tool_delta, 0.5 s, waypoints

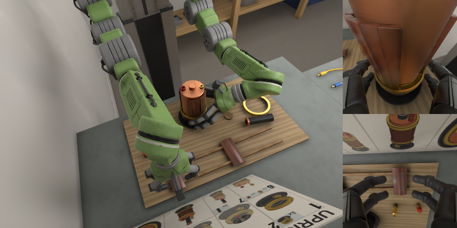R -64 555 168, 0 100 1, -94 0 -35, 49, tips 18 -33 131, 18 32 131, -18 32 132, -18 -32 132. L 10 570 416, -88 47 4, 5 0 100, 117, tips 19 67 147, 18 -67 147, -18 -67 146, -18 66 147. Base. Camera 620, -11 81 57, 99 13 0

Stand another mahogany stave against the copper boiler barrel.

R499500499500500500499i500500500m500500500r500500500 L504501485502496499501t500500500i500500500m500500501r500500500 B500500500
